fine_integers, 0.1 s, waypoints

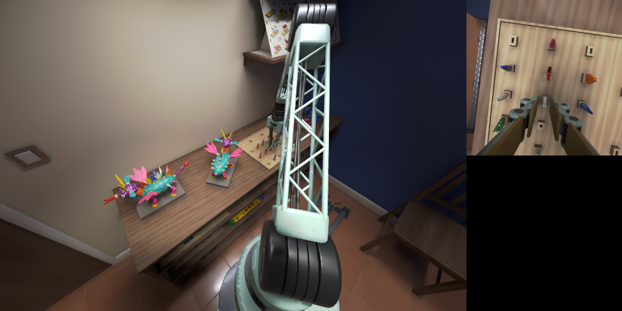R 564 -638 54, 0 0 -100, 100 3 0, 26. Camera 44 159 832, 56 -45 -70, -63 -78 0
56398,-63754,5401,-21868,-22504,10,2600

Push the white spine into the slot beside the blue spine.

56402,-63751,4801,-21748,-22670,23,2600
